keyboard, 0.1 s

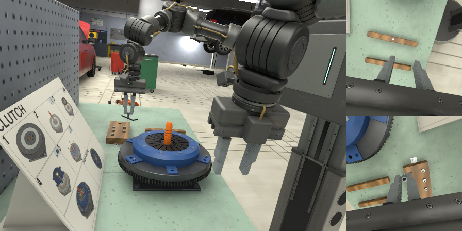R -138 259 854, 0 100 -1, -99 0 -14, 12. L 126 194 374, -3 98 17, 99 1 15, 40. Base. Camera 406, 3 29 96, 99 -12 0

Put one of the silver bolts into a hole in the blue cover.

R> d10 r2 s21 x12
